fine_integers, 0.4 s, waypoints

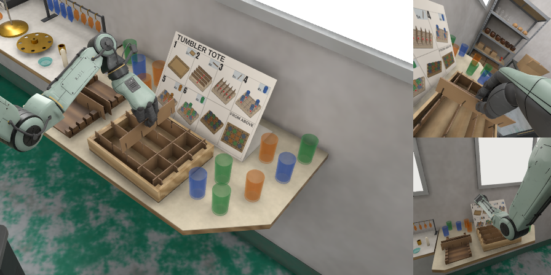R 413 -423 163, 0 -10 -99, -76 -65 7, 0, tips 19 47 148, 31 64 150, 8 65 149, -13 52 68. Base. Camera -646 -470 1160, 69 -9 -72, -10 -99 3
41274,-42327,16325,27706,-12685,672,0,1933,4702,14815,3055,6361,15030,765,6531,14933,-1346,5187,6789,0,0,0

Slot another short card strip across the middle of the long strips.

41136,-42412,15213,27548,-12792,634,39,2053,5883,14423,2938,5642,14739,760,6072,14719,-1345,5196,6792,-1,1,-2
